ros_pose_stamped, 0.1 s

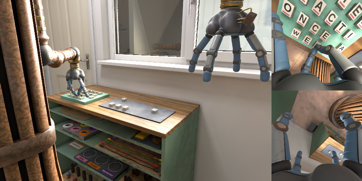R 415 -417 320, 0 0 -100, 0 100 0, 195, tips 0 -110 179, 109 0 179, 0 109 179, -109 0 179. L 385 558 57, 0 0 -100, 100 2 0, 0, tips 0 7 179, 139 0 164, -1 -9 180, -139 0 163. Base. Camera -180 -648 419, 66 70 -26, 73 -69 -1
right_pose: {position: {x: 0.4155, y: -0.4174, z: 0.3197}, orientation: {x: 0.000, y: -1.000, z: -0.001, w: 0.001}}
right_gripper: {position: 0.1954}
right_thumb: {thumb_x: 0.0000, thumb_y: -0.1096, thumb_z: 0.1789}
right_index: {index_x: 0.1094, index_y: 0.0000, index_z: 0.1790}
right_middle: {middle_x: 0.0000, middle_y: 0.1094, middle_z: 0.1790}
right_ring: {ring_x: -0.1094, ring_y: 0.0000, ring_z: 0.1790}
left_pose: {position: {x: 0.3846, y: 0.5578, z: 0.0567}, orientation: {x: -0.701, y: -0.713, z: 0.000, w: 0.000}}
left_gripper: {position: 0.0000}
left_thumb: {thumb_x: 0.0000, thumb_y: 0.0069, thumb_z: 0.1794}
left_index: {index_x: 0.1391, index_y: 0.0000, index_z: 0.1636}
left_middle: {middle_x: -0.0005, middle_y: -0.0092, middle_z: 0.1797}
left_ring: {ring_x: -0.1391, ring_y: 0.0000, ring_z: 0.1634}
base: {forward: 0.0000, left: 0.0000, turn_left: 0.000}

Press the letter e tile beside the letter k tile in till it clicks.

right_pose: {position: {x: 0.4156, y: -0.4176, z: 0.3194}, orientation: {x: 0.000, y: -1.000, z: 0.000, w: 0.001}}
left_pose: {position: {x: 0.3843, y: 0.5573, z: 0.0450}, orientation: {x: -0.701, y: -0.713, z: 0.001, w: 0.000}}
left_thumb: {thumb_x: 0.0000, thumb_y: 0.0049, thumb_z: 0.1774}
left_index: {index_x: 0.1414, index_y: 0.0000, index_z: 0.1612}
left_middle: {middle_x: -0.0004, middle_y: -0.0055, middle_z: 0.1775}
left_ring: {ring_x: -0.1385, ring_y: 0.0000, ring_z: 0.1637}
